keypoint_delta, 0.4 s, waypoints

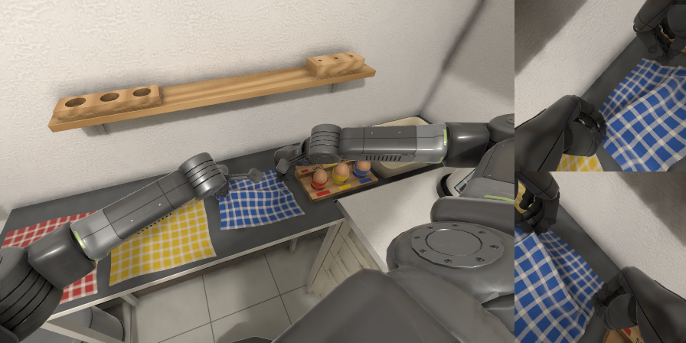R 79 515 470, 1 100 0, -55 0 83, 0, tips 14 47 121, 24 51 126, 3 49 125, -12 51 122, -28 53 110. L -96 513 401, 0 100 0, 7 1 -100, 0, tips 17 -52 119, 21 -65 125, 4 -58 125, -13 -58 122, -27 -60 109. Base. Head -34 46. Camera 574, 0 72 69, 100 0 0

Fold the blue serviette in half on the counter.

R499501494530501456468501543t499466502i501531502m499533502r500529500l499526500 L500500501500500498500500498t502482490i499514495m500509496r500500500l500500500 B500500500 E499499
